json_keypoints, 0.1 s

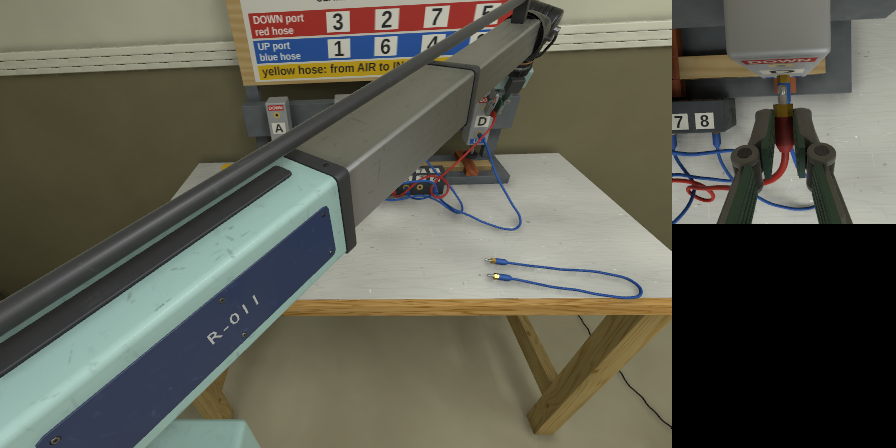R 897 -629 253, 42 0 -91, -1 -100 0, 13. Base. Camera 27 -236 563, 78 4 -62, 2 -100 -5
{"arm": {"points": [846.9, -628.5, 361.5, 897.5, -612.1, 252.7, 897.1, -645.4, 252.6]}, "base": [0.0, 0.0, 0.000]}

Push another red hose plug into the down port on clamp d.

{"arm": {"points": [849.6, -628.7, 361.5, 900.1, -618.9, 252.6, 899.9, -638.9, 252.6]}, "base": [0.2, 0.0, 0.000]}
